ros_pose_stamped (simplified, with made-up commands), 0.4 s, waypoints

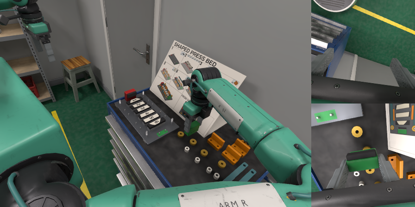R 559 -193 101, -1 -1 -100, 98 -20 -1, 55. L 297 379 275, 0 0 -100, 0 100 0, 110. Base. Camera 108 -388 593, 58 50 -64, 69 -73 5
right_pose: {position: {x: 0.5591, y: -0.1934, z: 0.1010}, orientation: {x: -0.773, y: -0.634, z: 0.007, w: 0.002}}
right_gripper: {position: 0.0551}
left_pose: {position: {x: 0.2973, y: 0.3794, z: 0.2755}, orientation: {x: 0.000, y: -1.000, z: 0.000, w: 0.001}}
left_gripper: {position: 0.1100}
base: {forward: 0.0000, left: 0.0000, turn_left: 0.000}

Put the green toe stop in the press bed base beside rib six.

right_pose: {position: {x: 0.5152, y: -0.1054, z: 0.0929}, orientation: {x: -0.774, y: -0.633, z: 0.006, w: 0.005}}
right_gripper: {position: 0.0451}
left_pose: {position: {x: 0.2973, y: 0.3798, z: 0.2753}, orientation: {x: 0.000, y: -1.000, z: 0.000, w: 0.000}}
